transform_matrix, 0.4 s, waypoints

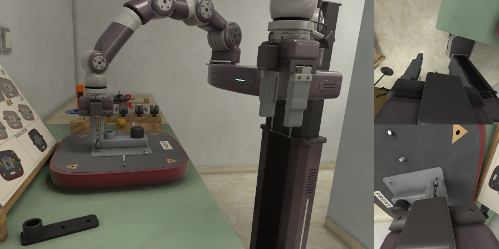R 551 -68 911, -1 0 -100, 99 -15 -1, 10. L 298 407 1068, 0 0 -100, -14 -99 0, 68. Base. Camera 641 777 1156, -40 -89 -23, -91 40 4
right matrix: 0.148 0.989 -0.006 0.551 0.989 -0.148 -0.004 -0.068 -0.005 -0.005 -1.000 0.911; gripper: 0.010
left matrix: 0.990 -0.142 -0.001 0.298 -0.142 -0.990 -0.005 0.407 -0.001 0.005 -1.000 1.068; gripper: 0.068
base: 0.000 0.000 0.000

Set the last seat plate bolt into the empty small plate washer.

right matrix: 0.148 0.989 -0.001 0.551 0.989 -0.148 -0.001 -0.068 -0.001 -0.001 -1.000 0.907; gripper: 0.008
left matrix: 0.991 -0.134 -0.004 0.298 -0.134 -0.991 0.001 0.407 -0.004 -0.001 -1.000 1.069
